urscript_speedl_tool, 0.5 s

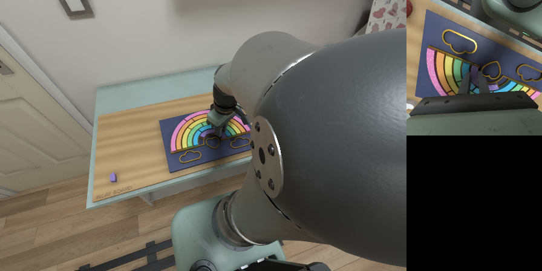R 65 481 354, 0 100 0, -70 0 -71, 16. Base. Head -17 55. Camera 1333, 0 82 57, 100 0 0

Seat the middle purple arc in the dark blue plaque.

speedl(in_tool([0.000, -0.001, 0.001, 0.00, 0.00, 0.00]), a=5)
rq_move(183)
set_base([0.000, 0.000, 0.000])
set_head([0.00, 0.00])
